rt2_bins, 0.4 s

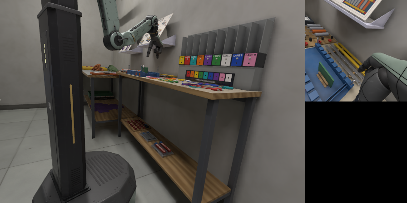R 562 85 1025, -3 19 -98, 99 14 0, 75, tips 20 -7 149, 20 122 149, 8 53 89, -13 48 80. Base. Camera -310 -827 934, 69 69 -23, 72 -69 7

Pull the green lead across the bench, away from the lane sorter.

0 124 100 116 142 132 143 142 127 139 128 127 117 128 128 128 128 128 128 128 128 128 128
